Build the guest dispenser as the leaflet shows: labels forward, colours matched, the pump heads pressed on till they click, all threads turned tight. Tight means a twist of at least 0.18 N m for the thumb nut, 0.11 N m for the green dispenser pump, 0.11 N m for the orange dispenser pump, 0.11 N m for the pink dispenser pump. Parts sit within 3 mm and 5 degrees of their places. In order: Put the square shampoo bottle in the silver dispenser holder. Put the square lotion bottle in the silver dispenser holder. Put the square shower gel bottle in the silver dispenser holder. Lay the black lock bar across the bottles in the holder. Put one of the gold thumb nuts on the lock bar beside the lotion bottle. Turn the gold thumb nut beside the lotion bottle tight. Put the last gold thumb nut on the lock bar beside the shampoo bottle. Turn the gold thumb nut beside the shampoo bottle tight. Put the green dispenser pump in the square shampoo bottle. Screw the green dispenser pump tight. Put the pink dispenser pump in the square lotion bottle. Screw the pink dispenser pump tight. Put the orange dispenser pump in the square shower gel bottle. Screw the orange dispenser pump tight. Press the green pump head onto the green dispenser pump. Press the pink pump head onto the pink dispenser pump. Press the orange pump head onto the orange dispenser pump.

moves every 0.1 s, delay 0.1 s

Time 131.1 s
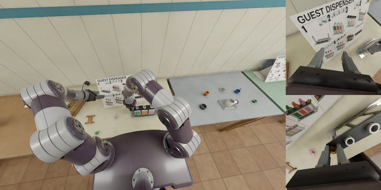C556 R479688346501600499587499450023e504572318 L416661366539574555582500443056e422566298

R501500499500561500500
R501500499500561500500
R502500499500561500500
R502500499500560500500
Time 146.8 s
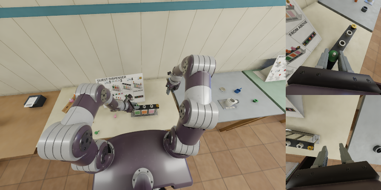C555 R560664371500600499589501546038e553557323 L491679351562569538553500415032e454575306

L500497498
L500494499
L499491499
L499493498
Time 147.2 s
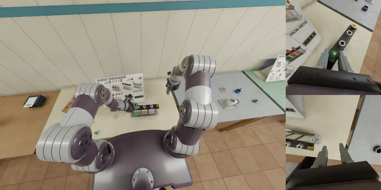C556 R560664370500600499589501546038e553557322 L492678350561570538553500415032e455572303

hold
hold
hold
L501503499
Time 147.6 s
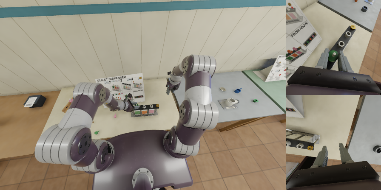C556 R560664371500600499589501546038e553557322 L491677350561570538553500415032e455572304

L502507499
L501507499
L500504499
L499503499
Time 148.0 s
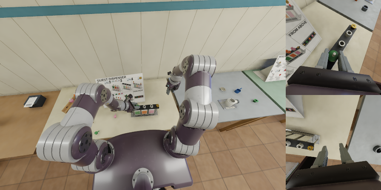C556 R560664370500600499589501546038e553557322 L492679350561570538553500415032e455574305

L500502499
L500501499
hold
hold
L499501499
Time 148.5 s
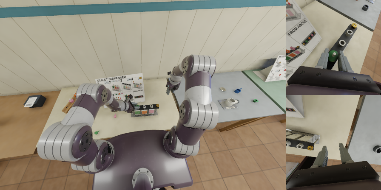C556 R560664371500600499589501546038e553557322 L492680350561570538553500415032e455575305

hold
L500501498
hold
L500502499
L499503499
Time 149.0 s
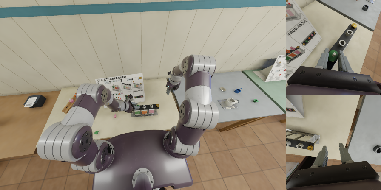C556 R560664371500600499589501546038e553557322 L492680350561570538553500415032e455575305

L499505499
hold
L499505499500500501500
hold
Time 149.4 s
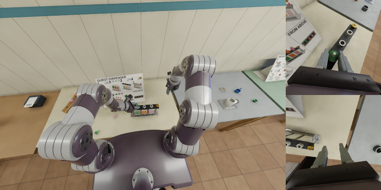C555 R560664371500600499589501546038e553557323 L492680351561569538553500415032e455575306

hold
L499505499500500501510
hold
hold
L500500499
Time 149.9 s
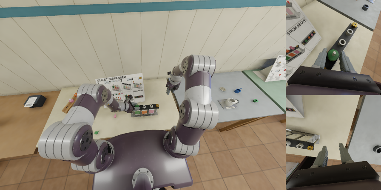C556 R560664371500600499589501546038e553557322 L492682351561570538553500415042e455576306

L500499497498502504500
L500498497494505510500
L499499497490507517500
L498500497486507524500
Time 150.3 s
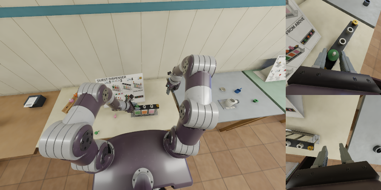C556 R560664371500600499589501546038e553557322 L492682350555577531549500413042e458572307

L497500499487504525500
L497500501490498520500
L498501499492493515500
L498501498493492513500
